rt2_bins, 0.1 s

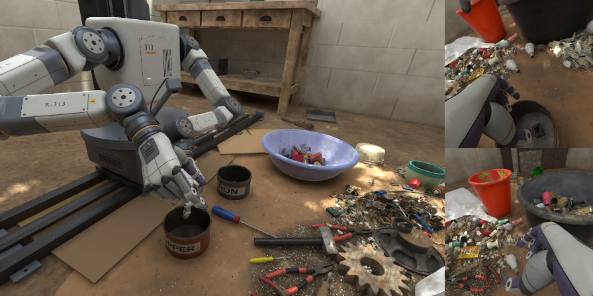R 556 -335 316, 53 41 -74, 61 -79 0, 40, tips 15 9 125, 15 84 125, 6 44 74, -10 40 66, -22 39 60. L 421 -243 153, -2 -22 -98, -91 40 -7, 39, tips 15 -10 124, 15 -84 126, 6 -43 74, -10 -40 66, -22 -39 59. Base. Camera 764 -627 577, -45 79 -42, 86 51 5

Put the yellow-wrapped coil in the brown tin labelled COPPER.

0 128 128 128 128 128 128 150 128 128 128 128 128 128 128 128 128 128 128 128 128 128 128 128 128 135 128 128 128 150 128 128 128 128 128 128 128 128 128 128 128 128 128 128 128 128 128 128
